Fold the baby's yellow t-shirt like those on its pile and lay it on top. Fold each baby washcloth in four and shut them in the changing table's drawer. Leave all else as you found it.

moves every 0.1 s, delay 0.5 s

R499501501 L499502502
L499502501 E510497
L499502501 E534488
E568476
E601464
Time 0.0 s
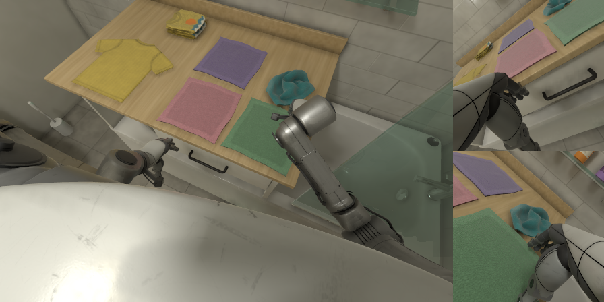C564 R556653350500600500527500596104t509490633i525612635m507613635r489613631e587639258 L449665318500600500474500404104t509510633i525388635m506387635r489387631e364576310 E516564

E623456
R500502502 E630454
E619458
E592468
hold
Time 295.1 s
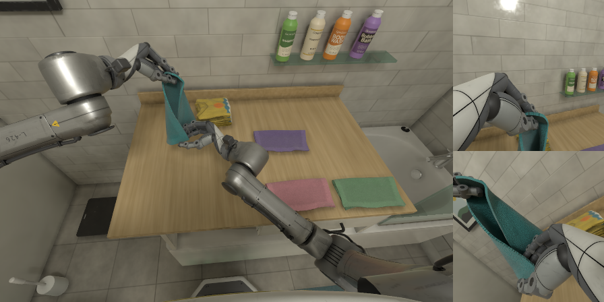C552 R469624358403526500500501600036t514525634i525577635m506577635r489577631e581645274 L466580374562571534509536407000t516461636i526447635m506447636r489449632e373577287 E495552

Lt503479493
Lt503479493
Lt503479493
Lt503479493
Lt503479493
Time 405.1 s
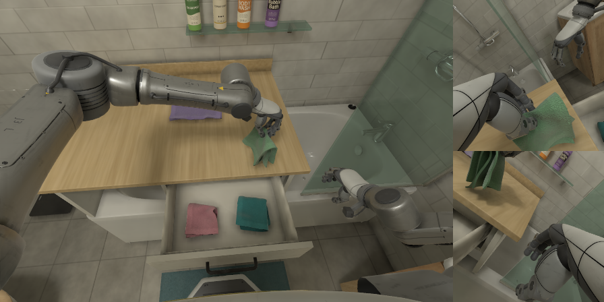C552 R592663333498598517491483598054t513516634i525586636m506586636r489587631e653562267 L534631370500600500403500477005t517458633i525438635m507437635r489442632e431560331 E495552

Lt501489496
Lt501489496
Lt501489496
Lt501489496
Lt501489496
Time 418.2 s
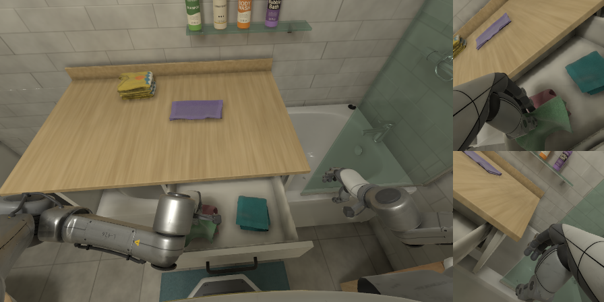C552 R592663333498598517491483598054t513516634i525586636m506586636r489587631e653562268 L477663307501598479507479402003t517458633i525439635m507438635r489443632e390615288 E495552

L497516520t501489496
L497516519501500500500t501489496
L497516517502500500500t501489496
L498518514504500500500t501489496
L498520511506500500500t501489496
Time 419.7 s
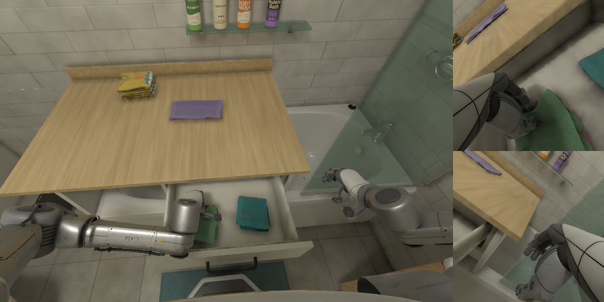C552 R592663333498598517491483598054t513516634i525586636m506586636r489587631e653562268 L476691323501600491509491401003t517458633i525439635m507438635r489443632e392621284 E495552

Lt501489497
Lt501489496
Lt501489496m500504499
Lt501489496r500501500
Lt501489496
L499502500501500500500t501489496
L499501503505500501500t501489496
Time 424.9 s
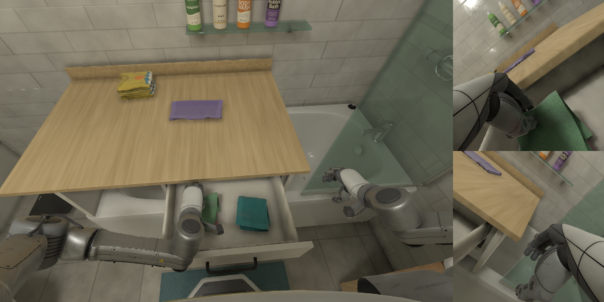C552 R592662333498598517491483598054t513516634i525586636m506586636r489587631e653561267 L476680333497593536509537407002t517457633i524438635m506438635r489443632e394625280 E495552

L500483486488500499500t501489496
L500485485488500499500t501489496
L500487482489500500500t501488496e499494507
L500489480489500500500t501488496e500496506
L500492478489500499500t501488496e501498504
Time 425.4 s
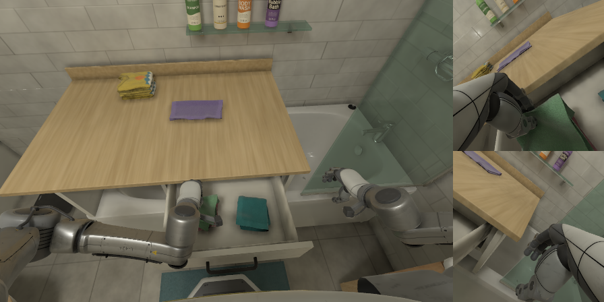C552 R592663333498598517491483598054t513516634i525586636m506586636r489587631e653561267 L476670328499598519509519402002t517457633i524439635m506439635r489444632e391621283 E495552

L500496477489500499500t501488496
L500499477490500499500t501488496
L501502478491500499500t501488496
L501506478492500500500t501488496
L501508478493500500500t501488496
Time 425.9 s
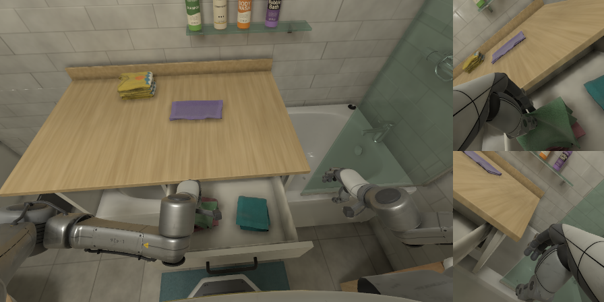C552 R592663333498598517491483598054t513516634i525586636m506586636r489587631e653562268 L476662319500600499509499400002t517458634i524439635m506439635r489444632e390619285 E495552

L500510479494500500500t501488496e501504495
L500508485496500499500t501488496
Lt501488496
L499501498t501488496
Lt501488496
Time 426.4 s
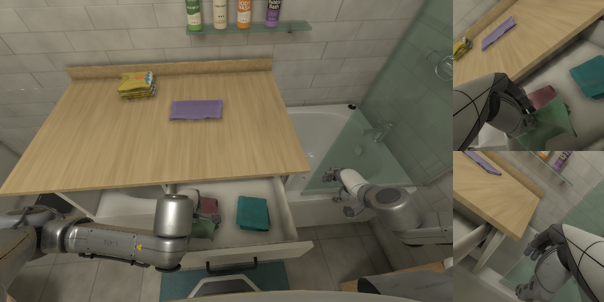C552 R592663333498598517491483598054t513516634i525586636m506586636r489587631e653561268 L477662307502598482509482402002t517458634i524439635m506439635r489444632e391621282 E495552

Lt501487496
Lt501487496
Lt501487496m500504499r500501499
Lt501487495
Lt501487495r500501500
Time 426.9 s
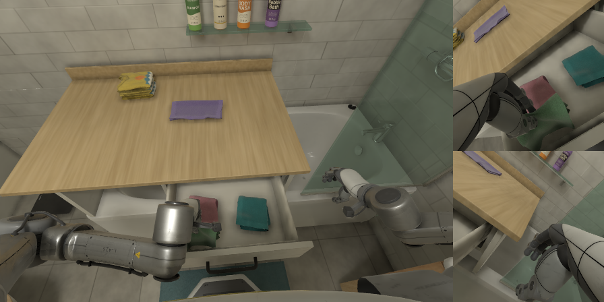C552 R592663333498598517491483598054t513516634i525586636m506586636r489587631e653562268 L477664301502597476509476403002t517458634i524439635m506439635r489444632e391622280 E495552

Lt501487495i499508498
Lt501487495
Lt501487495
Lt501486495i499508497m500504498
Lt501486495
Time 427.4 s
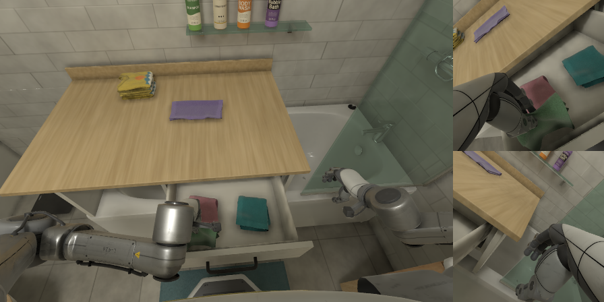C552 R592663333498598517491483598054t513516634i525586636m506586636r489587631e653562268 L477664301502597476509476403002t517458634i524439635m506439635r489444631e391622280 E495552

Lt501486495
Lt501486495
Lt501486495
Lt501486495
Lt501486495
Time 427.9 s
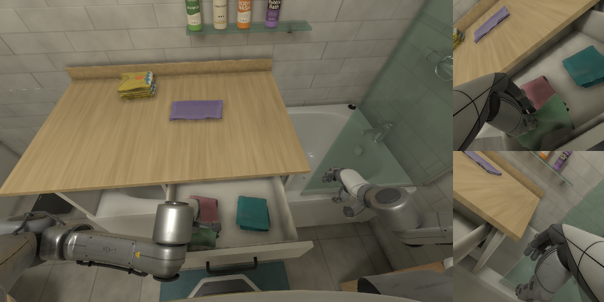C552 R592663333498598517491483598054t513516634i525586636m506586636r489587631e653562268 L477664301502597476509476403002t517458634i524440635m506440635r489445632e391622280 E495552

Lt501486495
Lt501486495
Lt501486495
Lt501486495
Lt501486495
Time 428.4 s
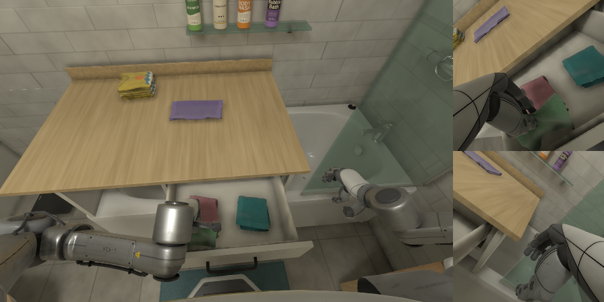C552 R592663333498598517491483598054t513516634i525586636m506586636r489587631e653562268 L477664301502597476509476403002t517458634i524440635m506440635r489445632e391622280 E495552

Lt501486495
L500503499t501486495
L500509499499500500500t501486495
L499515500t501486495
L499519501499500500500t501486495
L499520502t501486495
L499521503t501486495e499499500
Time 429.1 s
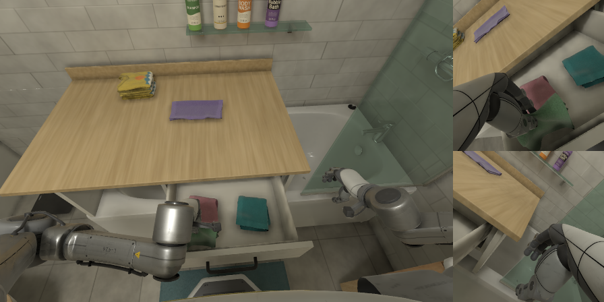C552 R592663333498598517491483598054t513516634i525586636m506586636r489587631e653562268 L477664301502597476509476403002t517458634i524440635m506440635r489445632e391622280 E495552

L498521505t501486495
L498520509t501486495
L498518513t501486495
L498515518501500500500t501486495
L498513521503500500500t501486495
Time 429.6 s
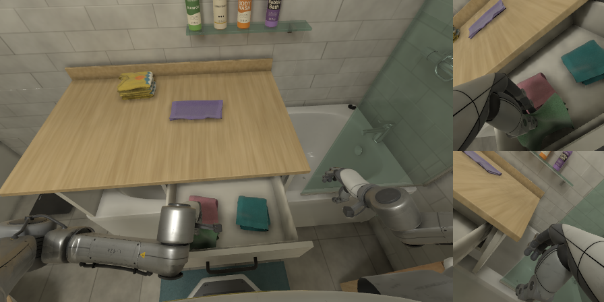C552 R592663333498598517491483598054t513516634i525586636m506586636r489587631e653562268 L477671302502597475509475404002t517458634i524440635m506440635r489445632e391624278 E495552

L498512523505500500500t501486495
L498511524507500500500t501486495e501497507
L498511523509500500500t501486495e502497506
L498511521510500500500t501486495
L498509516510500500500t501486495
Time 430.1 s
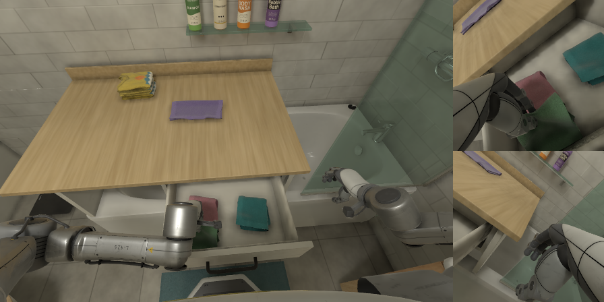C552 R592663333498598517491483598054t513516634i525586636m506586636r489587631e653562268 L477680308502597475509475404002t517458634i524440635m506440635r489445632e391624278 E495552

L498508513509500501500t501486495
L499506510509500501500t501487495
L499506509510500501500t501487495
L499505507510500500500t501487495
L499504506509500500500t501487495
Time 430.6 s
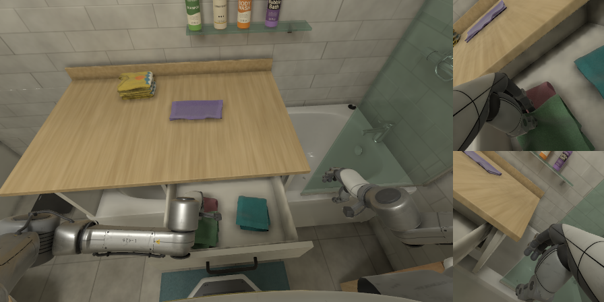C552 R592663333498598517491483598054t513516634i525586636m506586636r489587631e653562268 L476686320501599486509486401002t517458634i524440635m506440635r489445632e392623280 E495552

L499504505508500500500t501487495
L499503504508500501500t501487496e501501500
L499503504508500501500t501487496e501501501
L499502503507500500500t501487496
L499503502506500500500t501487496
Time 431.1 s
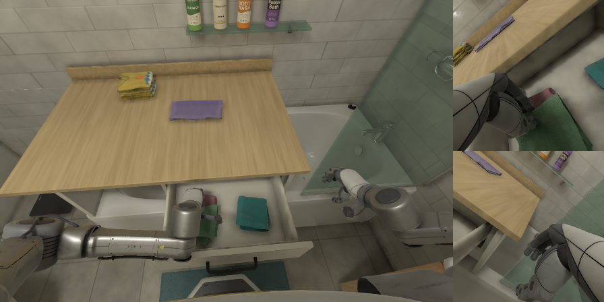C552 R592663333498598517491483598054t513516634i525586636m506586636r489587631e653562268 L476689327499600503509503400002t517458634i524440635m506440635r489445632e393625278 E495552

L498502502506500500500t501487496
Lt501487496
Lt501488496r500501500
Lt501488496
Lt501488496m500506498
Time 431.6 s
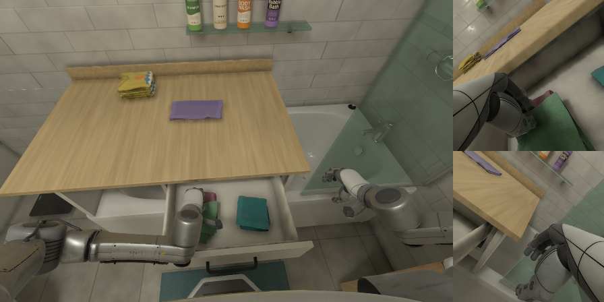C552 R592663333498598517491483598054t513516634i525586636m506586636r489587631e653561268 L476690330498599516509516402002t517457634i525439635m506439635r489445632e394627277 E495552

Lt501488496
Lt501488496m500505498
L500501500501500500500t500493497i499506498m500503498r500497500
L499501501503500500500t500500499i500502499m500500499r500494500
L499501501503500500500t499506500i500497499m500496499r500492499
L499501501503500500500t499504501i500499500m500499500r500494500
L500500501503500500500t499507501i500496500m501496500r500493500
L499500501504500500500r500496500
Lt499507500i500494500m500494500r500494500
